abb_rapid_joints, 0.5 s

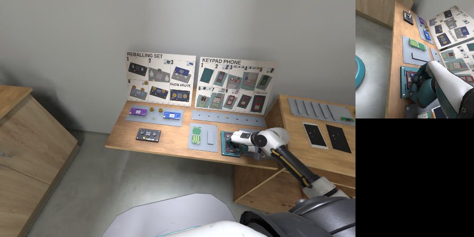R joints -16 49 107 66 -53 -35, 356 -367 14, 0 0 -100, 76 64 0, 0, tips 18 34 106, 19 55 108, 6 44 69, -10 41 61, -21 40 55. Torso joints 448. Base. Camera 65 -21 701, 61 -12 -78, -20 -98 0
MoveAbsJ [-16.3,48.6,106.9,66.4,-53.2,-35.0], vmax, fine, tool0;
g_MoveTo 0.3;
Set_thumb [17.8,34.5,106.3];
Set_index [19.3,55.4,108.2];
Set_middle [6.2,44.2,68.5];
Set_ring [-9.9,41.3,60.8];
Set_little [-21.5,39.9,55.1];
Set_torso [448.3];
Set_base [0.0,0.0,0.0];

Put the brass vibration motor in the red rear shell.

MoveAbsJ [-15.8,47.8,106.3,66.1,-53.7,-35.5], vmax, fine, tool0;
g_MoveTo 0.0;
Set_thumb [18.1,36.4,105.1];
Set_index [19.6,52.9,106.9];
Set_middle [6.2,43.7,68.9];
Set_ring [-10.1,41.0,61.3];
Set_little [-21.1,39.9,55.1];
